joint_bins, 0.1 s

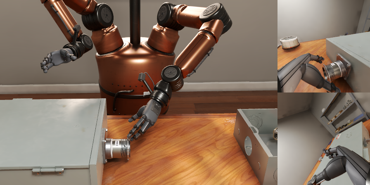R joints 35 34 24 143 1 -90 64, 498 -259 291, 95 32 5, 32 -94 -11, 81, tips 13 -10 103, 18 89 104, 3 90 105, -11 90 102. L joints 22 69 36 87 30 -7 -39, 622 -25 107, 1 -71 -71, -100 -1 0, 81, tips 13 10 103, 20 -89 104, 6 -89 105, -8 -34 55. Torso joints 108. Camera 1448 -24 634, -90 3 -44, 3 100 0

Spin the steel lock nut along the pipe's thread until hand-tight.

128 128 128 128 128 128 128 255 128 128 128 128 128 128 128 128 128 128 128 128 126 134 126 119 127 131 127 255 128 128 128 128 128 128 128 128 128 128 128 128 128
